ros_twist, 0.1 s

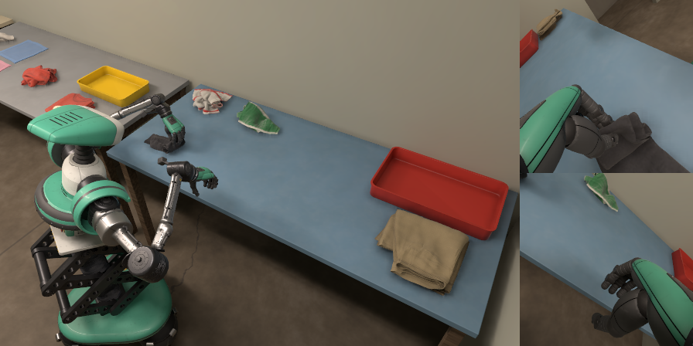R 447 -230 168, -1 0 -100, 90 43 0, 40, tips 15 19 124, 21 74 125, 4 75 126, -12 75 122, -28 77 109. L 513 238 48, -5 -1 -100, -26 97 0, 5, tips 15 -30 125, 21 -49 125, 3 -51 126, -13 -48 122, -27 -49 109. Base. Camera 78 -1316 1296, 37 63 -68, 85 -53 -3

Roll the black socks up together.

right_twist: {linear: {x: 0.000, y: 0.000, z: 0.000}, angular: {x: 0.00, y: 0.00, z: 0.00}}
right_gripper: {position: 0.041}
right_thumb: {thumb_x: 0.000, thumb_y: 0.000, thumb_z: 0.000}
right_index: {index_x: 0.000, index_y: 0.000, index_z: 0.000}
right_middle: {middle_x: 0.000, middle_y: 0.000, middle_z: 0.000}
right_ring: {ring_x: 0.000, ring_y: 0.000, ring_z: 0.000}
right_little: {little_x: 0.000, little_y: 0.000, little_z: 0.000}
left_twist: {linear: {x: -0.012, y: 0.023, z: 0.027}, angular: {x: -0.40, y: -0.16, z: 0.11}}
left_gripper: {position: 0.000}
left_thumb: {thumb_x: 0.000, thumb_y: 0.000, thumb_z: 0.000}
left_index: {index_x: 0.000, index_y: 0.000, index_z: 0.000}
left_middle: {middle_x: 0.000, middle_y: 0.000, middle_z: 0.000}
left_ring: {ring_x: 0.000, ring_y: 0.000, ring_z: 0.000}
left_little: {little_x: 0.000, little_y: 0.000, little_z: 0.000}
cmd_vel: {linear: {x: 0.000, y: 0.000}, angular: {z: 0.00}}
